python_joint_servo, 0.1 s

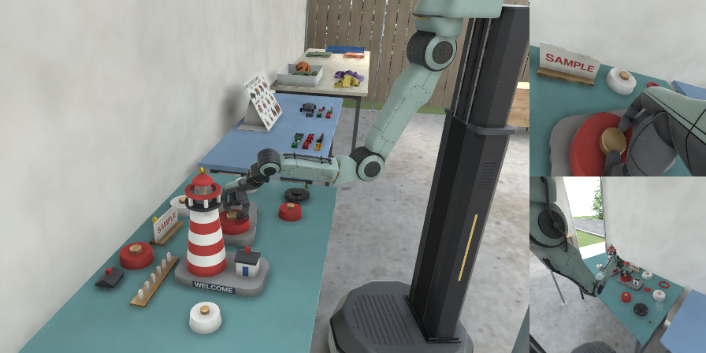R joints -11 20 83 -28 -78 63, 699 44 69, 9 10 -99, 66 -76 -1, 22, tips 22 27 130, 23 82 131, 8 54 76, -14 51 67. Torso joints 636. Base. Camera 645 1316 810, -4 -91 -42, -100 3 1
arm.servo_j([-0.199, 0.343, 1.440, -0.492, -1.366, 1.098])
arm.gripper.move(0.022)
arm.move_thumb(0.022, 0.027, 0.130)
arm.move_index(0.023, 0.082, 0.131)
arm.move_middle(0.008, 0.054, 0.076)
arm.move_ring(-0.014, 0.051, 0.067)
torso.move(0.636)
base.move(0.000, 0.000, 0.000)

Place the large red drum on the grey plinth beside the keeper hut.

arm.servo_j([-0.199, 0.342, 1.441, -0.492, -1.365, 1.098])
arm.gripper.move(0.020)
arm.move_thumb(0.023, 0.026, 0.130)
arm.move_index(0.023, 0.083, 0.131)
